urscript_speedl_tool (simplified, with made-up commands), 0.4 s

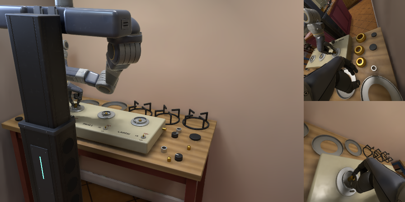R -415 526 1242, -1 100 0, 78 1 63, 4, tips 14 33 124, 16 59 126, 6 45 63, -10 43 56, -22 42 51. L -576 479 1481, -2 99 17, -16 -17 97, 21, tips 15 -29 124, 23 -65 125, 6 -65 126, -10 -40 66, -21 -39 60. Base. Camera 637, 1 37 93, 100 -3 0

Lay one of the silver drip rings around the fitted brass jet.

right: speedl(in_tool([-0.001, 0.000, 0.000, 0.01, 0.01, 0.27]), a=5)
right: rq_move(255)
right: set_thumb([0.002, 0.001, 0.000])
right: set_index([0.000, 0.000, 0.000])
right: set_middle([0.000, 0.000, 0.000])
right: set_ring([0.000, 0.000, 0.000])
right: set_little([0.000, 0.000, 0.000])
left: speedl(in_tool([-0.001, 0.000, 0.000, 0.00, 0.00, 0.00]), a=5)
left: rq_move(199)
left: set_thumb([0.000, 0.000, 0.000])
left: set_index([0.000, 0.000, 0.000])
left: set_middle([0.000, 0.000, 0.000])
left: set_ring([0.000, 0.000, 0.000])
left: set_little([0.000, 0.000, 0.000])
set_base([0.000, 0.000, 0.000])
